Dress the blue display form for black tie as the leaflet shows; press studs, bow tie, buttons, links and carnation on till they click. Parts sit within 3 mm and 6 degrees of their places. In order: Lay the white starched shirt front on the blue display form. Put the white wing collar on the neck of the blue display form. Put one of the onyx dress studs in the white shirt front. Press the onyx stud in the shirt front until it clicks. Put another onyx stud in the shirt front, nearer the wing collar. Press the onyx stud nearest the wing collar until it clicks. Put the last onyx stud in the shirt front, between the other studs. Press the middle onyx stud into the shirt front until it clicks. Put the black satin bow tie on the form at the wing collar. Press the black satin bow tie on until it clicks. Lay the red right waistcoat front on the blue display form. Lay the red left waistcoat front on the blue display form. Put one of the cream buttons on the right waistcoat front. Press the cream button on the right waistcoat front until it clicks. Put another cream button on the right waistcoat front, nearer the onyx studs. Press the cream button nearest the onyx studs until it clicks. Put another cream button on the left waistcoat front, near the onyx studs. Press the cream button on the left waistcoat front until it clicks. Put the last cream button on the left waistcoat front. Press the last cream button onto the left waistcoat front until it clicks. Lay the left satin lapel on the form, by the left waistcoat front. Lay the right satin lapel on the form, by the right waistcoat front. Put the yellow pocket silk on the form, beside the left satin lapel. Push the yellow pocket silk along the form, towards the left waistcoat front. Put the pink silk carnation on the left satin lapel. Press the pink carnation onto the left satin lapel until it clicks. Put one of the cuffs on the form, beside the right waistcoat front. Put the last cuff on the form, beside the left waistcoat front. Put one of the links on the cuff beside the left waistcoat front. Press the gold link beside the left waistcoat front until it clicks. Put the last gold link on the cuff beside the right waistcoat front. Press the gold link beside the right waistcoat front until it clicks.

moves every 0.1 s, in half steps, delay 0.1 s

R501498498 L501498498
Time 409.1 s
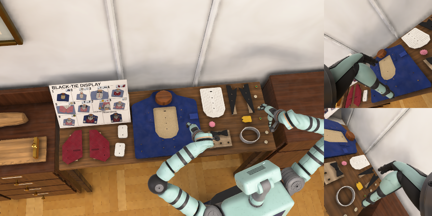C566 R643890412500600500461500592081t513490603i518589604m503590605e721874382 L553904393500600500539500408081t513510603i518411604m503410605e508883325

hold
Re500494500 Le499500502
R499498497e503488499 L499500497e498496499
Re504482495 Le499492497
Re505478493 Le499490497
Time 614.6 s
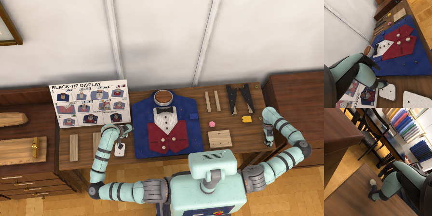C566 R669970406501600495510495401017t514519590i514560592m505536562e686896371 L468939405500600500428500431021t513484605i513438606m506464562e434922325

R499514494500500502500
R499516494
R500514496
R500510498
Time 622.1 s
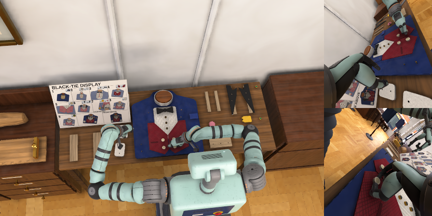C566 R533968397493600502401493489007t515524590i515552592m505537555e632922401 L467939405500600500428500431021t513484605i513438606m506464562e434922325

hold
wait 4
R504498498
hold
hold
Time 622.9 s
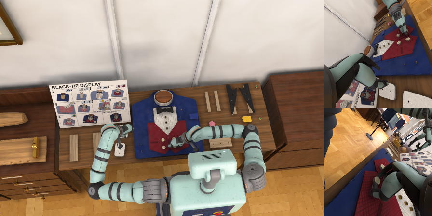C566 R533969397493600502401493489007t515525590i515552592m505537555e632922401 L467939405500600500428500431021t513484605i513438606m506464562e434922325

Rt500502499m500501499
Rt500501500i500499500m500500499
Rt500499500i500501500m500499500
Rt500498500i500501500m500499501
Rt500497500i500502499
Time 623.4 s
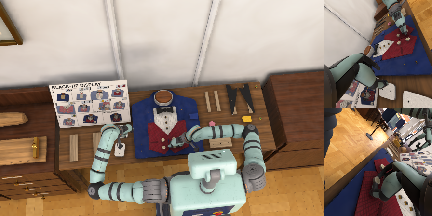C566 R533969397493600502401493489008t515524590i515553592m505537554e632922401 L467939405500600500428500431021t513484605i513438606m506464562e434922325

Rt500497500i500502499
Rt499495501i499507500m500500501
Rt499497500i499506500m500500504
Rm500500505
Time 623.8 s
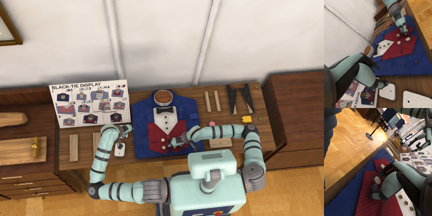C566 R533969397493600502401493489013t514521590i514556591m505536555e632922401 L467939405500600500428500431021t513484605i513438606m506464562e434922325

Ri500501500m500500505
R502496498m500501504
R502490498
R502484498
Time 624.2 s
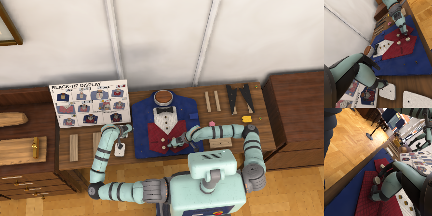C566 R533969397493600502401493489017t514519590i514560592m505536561e632922401 L467939405500600500428500431021t513484605i513438606m506464562e434922325

R502482498
R500482498
R488484497
R479488493
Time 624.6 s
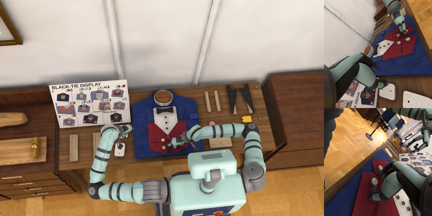C566 R533966397493600502401493489017t514519590i514560592m505537562e632920402 L467939405500600500428500431021t513484605i513438606m506464562e434922325

R479494493
R482500496
R492504497
R498506498
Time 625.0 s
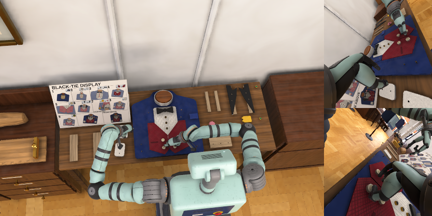C566 R528965396493600502401493489017t514519590i514560592m505537562e627920403 L467939405500600500428500431021t513484605i513438606m506464562e434922325

R502510498
R502512498
R502512498
R502512498
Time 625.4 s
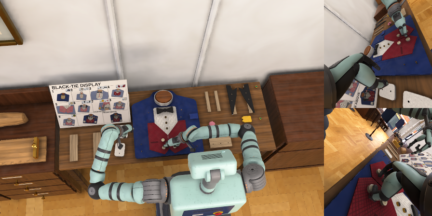C566 R528967396493600502401493489016t513520589i514560592m505537562e627921402 L468939405500600500428500431021t513484605i513438606m506464562e434922325

R502514498t501499502
R500514498
R500514498t502498504
Rt502497504
Rt502497505
hold
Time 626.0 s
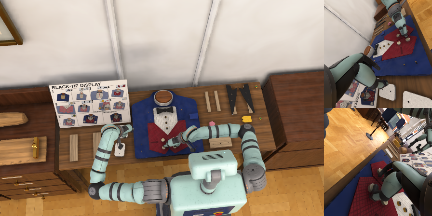C566 R528967396494600502401494489015t513520588i514560592m505537562e627921402 L468939405500600500428500431021t513484605i513438606m506464562e434922325

R500512498t502496505
R500502498t502496505
R502488498t502496505
R508474503t502496504
R517462510502500502500
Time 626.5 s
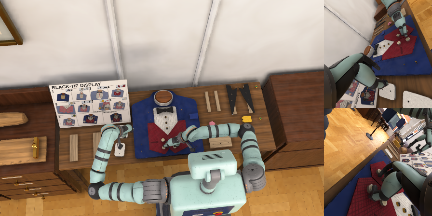C566 R528966396494600502401494489017t514519591i514560592m505537562e627920403 L467939405500600500428500431021t513484605i513438606m506464562e434922325

R528468517t499501498
R534480522504502500500t499503497
R531488524
R526492521504500500500
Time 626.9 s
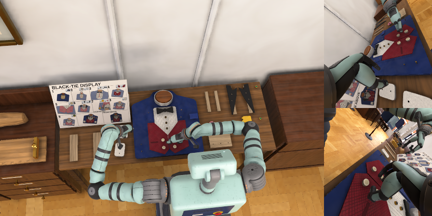C566 R533960400493600504401493490019t514517592i514560592m505537562e632916404 L468939405500600500428500431021t513484605i513438606m506464562e434922325

R520492517
R517494512502502500500
R511496505
hold
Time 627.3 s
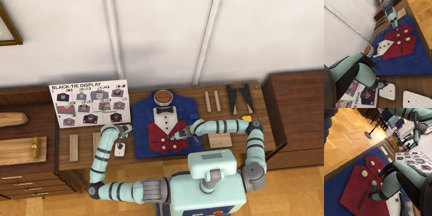C566 R537959404493600506401493490017t514519591i514560592m505537562e636914404 L467939405500600500428500431021t513484605i513438606m506464562e434922325

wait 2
Rt500500501i500501502
Rt500495506i499507508
Rt500485513i498518513
Rt501475512i499523510
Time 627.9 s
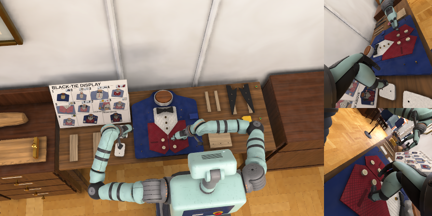C566 R538959405493600506401494491022t514517594i513564597m505537562e637914404 L467939405500600500428500431021t513484605i513438606m506464562e434922325

Rt501475506i500519504
Rt498484500i501510500
Ri501505499
hold
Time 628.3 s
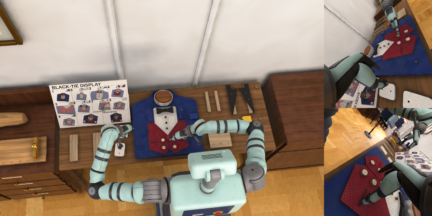C566 R538959405493600506401494491058t514491604i513587604m505537562e637914404 L467939405500600500428500431021t513484605i513438606m506464562e434922325

hold
Ri500501500
R508496503t500510501i500490501
R519498512502500500500
R532500522504502500500t500509501
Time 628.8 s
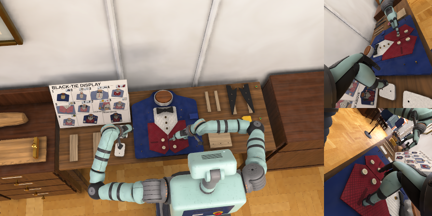C566 R539959406493600507401494491053t513494604i513583605m505537562e637914404 L467939405500600500428500431021t513484605i513438606m506464562e434922325

R544500534506502499500i500498501
R555500543506502499500t500508501i500493501m500500499
R564500554508504499500t500502500i499498500m500499500
R573500561508504499500t500501500e553492480
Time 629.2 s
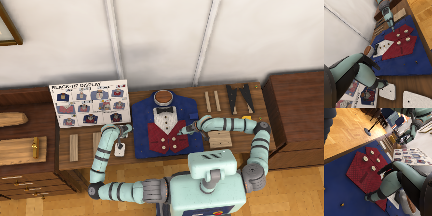C566 R549960414493599511400494492041t513503605i513576606m505537562e645912402 L467939405500600500428500431021t513484605i513438606m506464562e434922325

R579498564510504499500m500500501
R581498566510504499500i500501500
R581500566510504499500
R581500566510504499500
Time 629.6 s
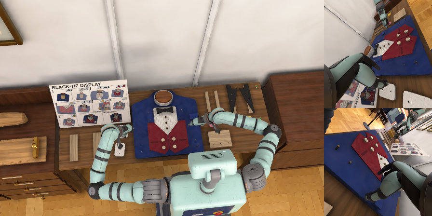C566 R564960428494598517400495494042t513502605i512577605m505536563e657909397 L468939405500600500428500431021t513484605i513438606m506464562e434922325

R581500566510504499500
R578498568510504499500
R581498566510504497500
R581498566510504497500
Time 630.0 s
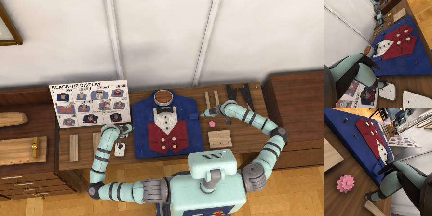C566 R581960443495597525400496497042t513502604i512577605m505537563e665908392 L468939405500600500428500431021t513484605i513438606m506464562e434922325

R580498568510504497500
R579498566510504499500
R577498564510504499500
R573498561510504497500
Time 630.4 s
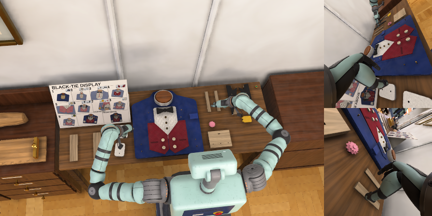C566 R601960460497594533400497499042t513502604i512577605m505537563e668908390 L468939405500600500428500431021t513484605i513438606m506464562e434922325

R568498556510504497500
R561500550508504499500
R551506542508504499500
R544512537506504497500
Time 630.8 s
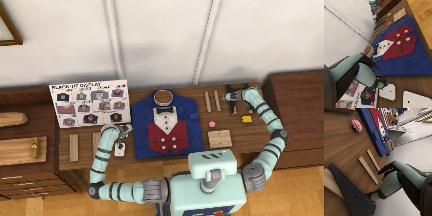C566 R616961473498592538400497502042t513502604i513577605m505537563e666910391 L468939405500600500428500431021t513484605i513438606m506464562e434922325

R537514531504502497500
R527514523504502498500
R520512517504502498500
R515506510504502498500
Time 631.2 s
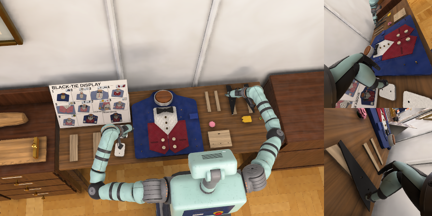C566 R623964479499591541400498503042t513502604i513577605m505537563e662912393 L468939405500600500428500431021t513484605i513438606m506464562e434922325

R507500505
hold
hold
hold
hold
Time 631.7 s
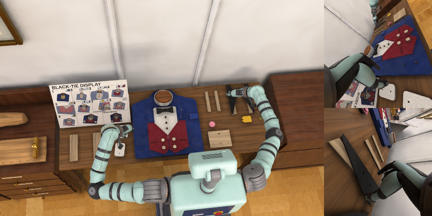C566 R625965481500591542400499504042t513502604i513577605m505537563e660913394 L468939405500600500428500431021t513484605i513438606m506464562e434922325

hold
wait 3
R500506496
R500516496
R500518498500502502500
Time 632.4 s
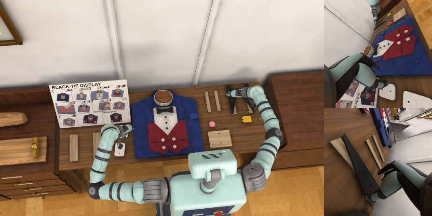C566 R625967481500591542400499504042t513502604i513577605m505537563e660913394 L468939405500600500428500431021t513484605i513438606m506464562e434922325

R500516498
R500512496500500500500
R500508496
R500502498
